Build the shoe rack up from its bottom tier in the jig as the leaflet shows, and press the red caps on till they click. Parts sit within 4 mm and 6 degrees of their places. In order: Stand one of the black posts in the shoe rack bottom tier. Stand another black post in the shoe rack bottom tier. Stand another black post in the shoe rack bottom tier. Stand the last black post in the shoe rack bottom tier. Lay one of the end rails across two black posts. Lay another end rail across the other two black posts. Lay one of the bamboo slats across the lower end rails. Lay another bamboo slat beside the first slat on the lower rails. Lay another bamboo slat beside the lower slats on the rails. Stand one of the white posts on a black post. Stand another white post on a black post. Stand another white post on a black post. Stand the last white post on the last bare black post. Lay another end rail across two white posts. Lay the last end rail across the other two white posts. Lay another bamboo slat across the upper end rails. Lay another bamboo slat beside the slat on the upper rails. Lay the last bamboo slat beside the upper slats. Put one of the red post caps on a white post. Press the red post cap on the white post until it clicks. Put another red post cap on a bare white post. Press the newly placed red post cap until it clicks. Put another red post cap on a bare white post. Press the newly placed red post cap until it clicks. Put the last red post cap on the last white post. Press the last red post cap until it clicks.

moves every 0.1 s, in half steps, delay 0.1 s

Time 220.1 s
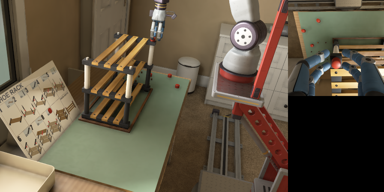C529 R530624644500600500476500403029t519478647i518522647m482522646r482478647e582495602

R500484500t499505500i500495500m500495500r500506500
R500490500t500505500i500495500r500506500
R500494500t500505500i500495500m500495500r500506500
Rt500505500i500495500m500495500r500506500
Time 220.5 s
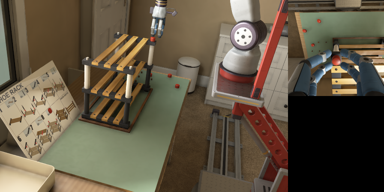C529 R530620644500600500476500403019t518483647i518517647m482518646r482483647e584494601

Rt500505500i500495500m500495500r500506500
R500502500t500505500i500495500m500495500r500506500
R500504500t500505500i500495500m500495500r500506500
R500506500t500505500i500495500m500495500r500506500
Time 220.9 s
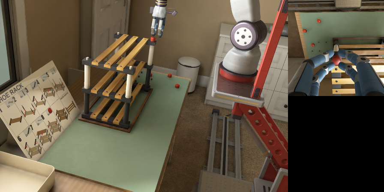C529 R530620644500600500476500403006t518489647i518512647m482512647r482490647e584494601

R500506500t500505500i500495500m500495500
R500506500t500504500i500495500m500495500
R500506500t500502499i500497499m500497499r500504498
R500508500t500512494i500483491m500483492r500518491
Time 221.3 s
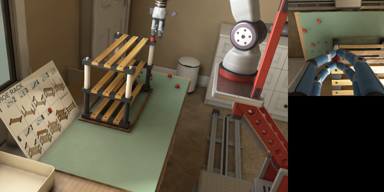C529 R530622644500600500476500403000t518494647i518507647m482508647r482494648e583494601

R500510500t500510495i500485492m500486493r500516492
R500512500t500504499i500494498m500495498r500506498
R500516500t500503499i500495498r500505498
R500520500i500495498m500496498r500504498
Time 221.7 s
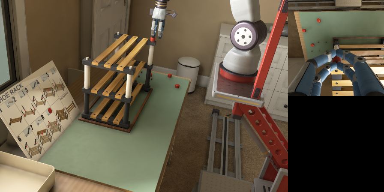C529 R530623644500600501476501403000t518494647i518506647m482507646r482496646e583495601

R502526499t500503498
R502530499
R502532499r500503499
R501534497i500495498m500496500r500503500
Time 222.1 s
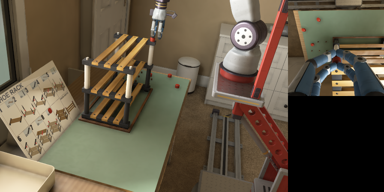C529 R530623644499600501476501403000t518494646i518506647m482508644r482496644e583495602

hold
hold
R503516498t500503499i500496498
R503500498
R502490499m500497500r500503500
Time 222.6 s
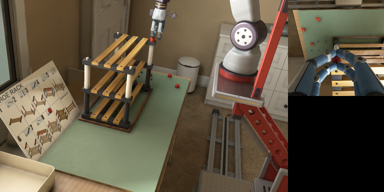C529 R530623644498600501476500403000t518494646i518507647m482508644r482495644e583495602

R501480502t500502498
R504466507502504499500t500497499i500502499m500502500r500497500
R507460515500508500500t500487500i500512500m500512501r500486501
R518478531500512500500t500481501i500519501m500518501r500479501
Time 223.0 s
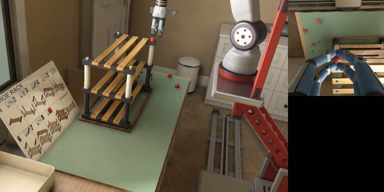C529 R530619645500600501475501403000t518493646i518507646m482508646r482494646e585493600

R527506549500518500500i500517501m500516501
R534530559500528500500t500492500i500510500m500509500
R535544561500534500500
R534552559502536499500i500501500r500499500
